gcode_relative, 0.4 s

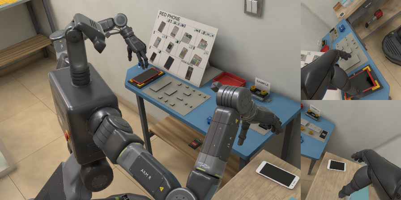R 429 -425 248, 0 0 -100, 100 0 0, 96, tips 15 -12 123, 21 106 124, 4 106 125, -13 107 122, -28 104 102. L 391 397 123, 0 0 -100, -26 97 0, 96, tips 15 12 123, 24 -106 124, 7 -107 125, -10 -40 66, -21 -39 59. Base. Camera -128 -988 993, 30 74 -60, 88 -45 -12

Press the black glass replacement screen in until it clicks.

M2
